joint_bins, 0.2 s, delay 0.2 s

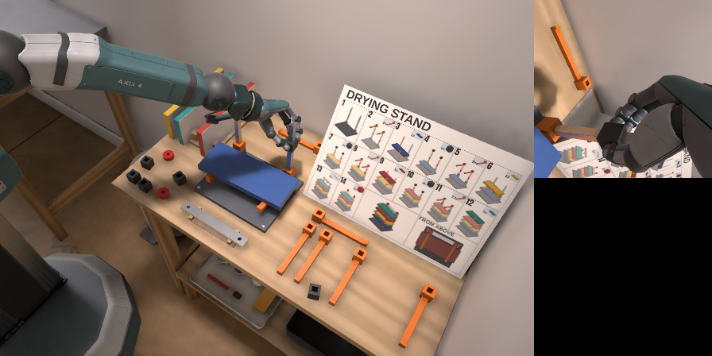R joints -51 58 61 10 -50, 577 605 169, 59 -1 -81, 3 100 2, 19, tips 15 28 124, 24 63 126, 7 63 125. Torso joints 612. Base. Camera 888 22 874, -33 51 -79, 84 55 1

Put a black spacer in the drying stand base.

128 136 126 122 128 12 128 128 128 128 128 128 128 128 128 128 128 128 128
